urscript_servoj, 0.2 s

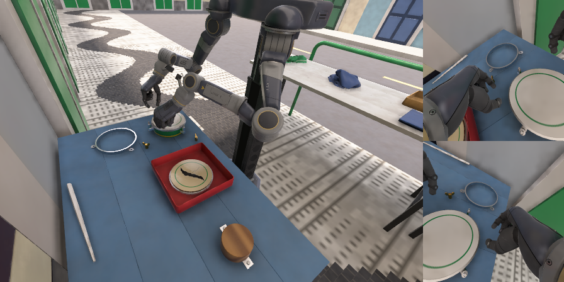R joints 58 34 -82 111 24 -75 38, 470 -119 94, -1 21 -98, 100 5 0, 15, tips 15 26 124, 15 70 125, 6 43 72, -10 40 64, -21 39 58. L joints 47 54 -95 109 28 -69 65, 471 71 94, -2 -21 -98, -100 6 0, 15, tips 15 -25 124, 15 -68 126, 6 -43 74, -10 -40 66, -21 -40 59. Torso joints 649. Base. Camera 639 748 577, -40 -66 -64, -88 47 7
servoj([1.0082, 0.5889, -1.4302, 1.9392, 0.4172, -1.3150, 0.6711]) # right
rq_move(214) # right
set_thumb([0.015, 0.026, 0.124]) # right
set_index([0.015, 0.070, 0.125]) # right
set_middle([0.006, 0.043, 0.072]) # right
set_ring([-0.010, 0.040, 0.064]) # right
set_little([-0.021, 0.039, 0.058]) # right
servoj([0.8235, 0.9473, -1.6552, 1.9024, 0.4901, -1.1988, 1.1398]) # left
rq_move(214) # left
set_thumb([0.015, -0.025, 0.124]) # left
set_index([0.015, -0.068, 0.126]) # left
set_middle([0.006, -0.043, 0.074]) # left
set_ring([-0.010, -0.040, 0.066]) # left
set_little([-0.021, -0.040, 0.059]) # left
set_torso([0.649])
set_base([0.000, 0.000, 0.0000])

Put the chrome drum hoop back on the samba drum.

servoj([0.8408, 0.6964, -1.2970, 1.7566, 0.5127, -1.2320, 0.6741]) # right
rq_move(215) # right
set_thumb([0.016, 0.027, 0.124]) # right
set_middle([0.006, 0.043, 0.073]) # right
set_ring([-0.010, 0.040, 0.065]) # right
servoj([0.7438, 1.0001, -1.5666, 1.7252, 0.5958, -1.1005, 1.0575]) # left
rq_move(215) # left
set_base([0.000, 0.000, -0.0001])
